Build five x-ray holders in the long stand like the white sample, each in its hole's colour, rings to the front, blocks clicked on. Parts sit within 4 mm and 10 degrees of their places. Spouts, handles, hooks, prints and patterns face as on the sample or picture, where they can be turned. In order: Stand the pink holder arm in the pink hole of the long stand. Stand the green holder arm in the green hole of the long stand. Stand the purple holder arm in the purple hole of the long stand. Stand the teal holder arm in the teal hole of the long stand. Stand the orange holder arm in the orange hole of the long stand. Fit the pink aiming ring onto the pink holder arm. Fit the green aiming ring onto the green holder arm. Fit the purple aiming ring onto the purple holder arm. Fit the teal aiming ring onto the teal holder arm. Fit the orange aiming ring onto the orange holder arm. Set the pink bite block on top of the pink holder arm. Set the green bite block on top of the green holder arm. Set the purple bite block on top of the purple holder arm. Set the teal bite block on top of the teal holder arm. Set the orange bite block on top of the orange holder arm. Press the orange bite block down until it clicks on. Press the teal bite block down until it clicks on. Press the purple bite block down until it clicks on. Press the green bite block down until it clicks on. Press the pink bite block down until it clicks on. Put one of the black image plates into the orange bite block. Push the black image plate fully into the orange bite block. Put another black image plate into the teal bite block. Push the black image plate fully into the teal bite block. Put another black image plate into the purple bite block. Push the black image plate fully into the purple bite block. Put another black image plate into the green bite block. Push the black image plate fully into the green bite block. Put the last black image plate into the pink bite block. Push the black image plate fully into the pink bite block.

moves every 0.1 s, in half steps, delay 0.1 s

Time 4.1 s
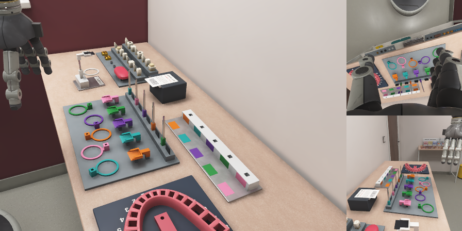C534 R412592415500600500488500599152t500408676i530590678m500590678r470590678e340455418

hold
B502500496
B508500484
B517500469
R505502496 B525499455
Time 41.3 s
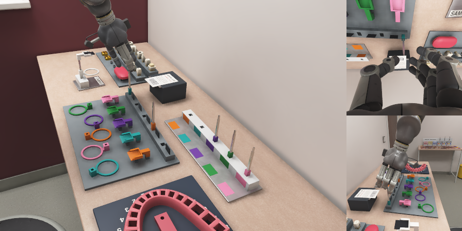C534 R464614499532593521456495590024t500475676i530539679m500523678r470525678e397470449

R502564499
R500552500
R498536501502498499500
R499518498
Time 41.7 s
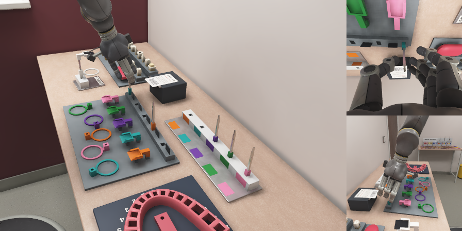C534 R465627499530593520456494590024t500475676i530539679m500523678r470525678e403478453

hold
hold
hold
R500500500t500511500m500488500
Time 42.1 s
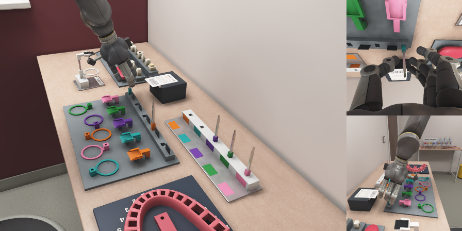C534 R464629499531593521456494589024t500475676i530539679m500523678r470525678e404479454

Rt500512500m500484498
Rm500485497
hold
Rt500505499m500493497
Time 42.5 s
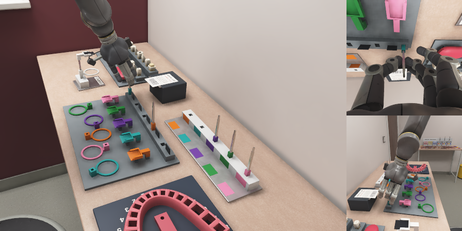C534 R464629499531593521456494589003t500484676i530539679m500510677r470525678e404479454

Rt500507499m500490496
Rt500510498m500487494
Rt500511497m500483492
Rt500512495m500480490
Rt500513494m500479489
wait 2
R500480500
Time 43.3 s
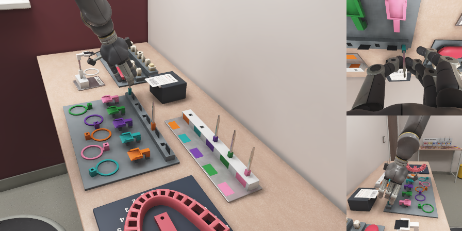C534 R464629499531593521456494590000t500487677i530539679m500510677r470525678e404479454

R500458500
R499440498
R502432496
R518426487e475458466
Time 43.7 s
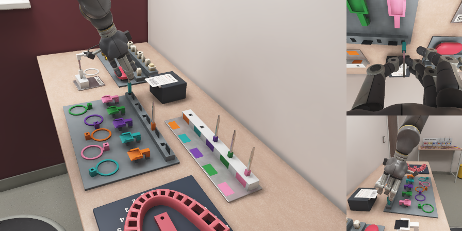C534 R464621499531593521456494589000t500487677i530539679m500510677r470525678e401474451

R534428472e488464457
R555452454
R576482438
R584500432
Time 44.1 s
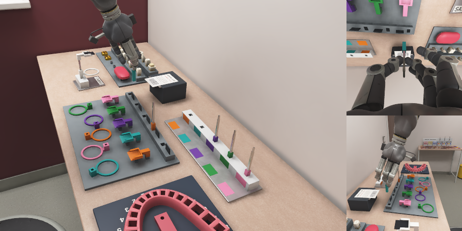C534 R471607493531593521456494590000t500487677i530539679m500510677r470525678e399467441

R583502434500498500500
R581500435
R580500433
R582502432
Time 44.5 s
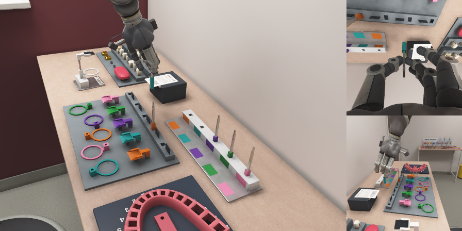C534 R490607478531593521455494589000t500487677i530539679m500510677r470525678e412469430

R583502434
R581502435
R580502433502498499500
R580502433e539532456
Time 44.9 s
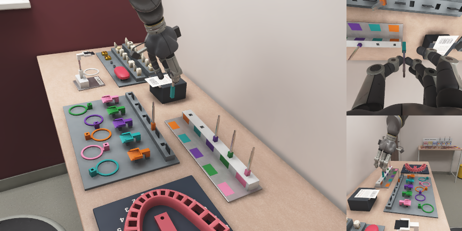C534 R508607464530593521455494589000t500487677i530539679m500510677r470525678e423475418

R580504433
R573520441
R562538449
R541548467
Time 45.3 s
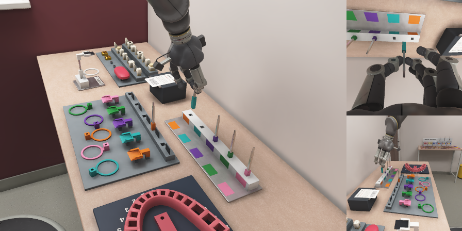C534 R526609450530593522454494589000t500487677i530539679m500510677r470525678e432484409

R519548486
R505534496
R502520499
hold
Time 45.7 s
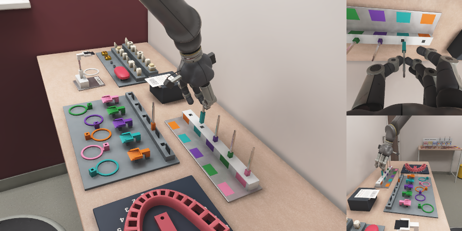C534 R532619445530593522454494589000t500487677i530539679m500510677r470525678e438492406

hold
R500498500
hold
hold
R500502500496500498500
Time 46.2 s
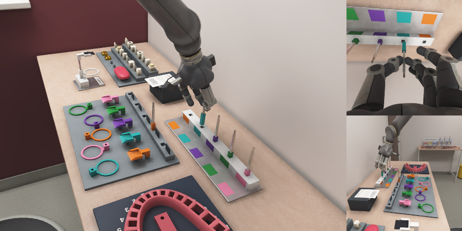C534 R532620445531593522454494589000t500487677i530539679m500510677r470525678e438493406

R498506501492500496500
R498506504
R500506500
R500510497
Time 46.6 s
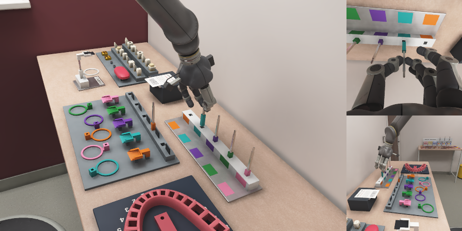C534 R532621445532593519454498589000t500487677i530539679m500510677r470525678e438493409

R500514500
R500520503
R498524501
R499528498
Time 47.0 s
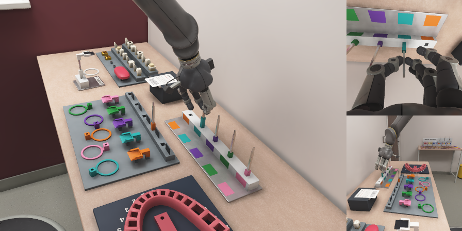C534 R532624445532593519454498589000t500487677i530539679m500510677r470525678e439495410

R500524500
R500514500
hold
hold
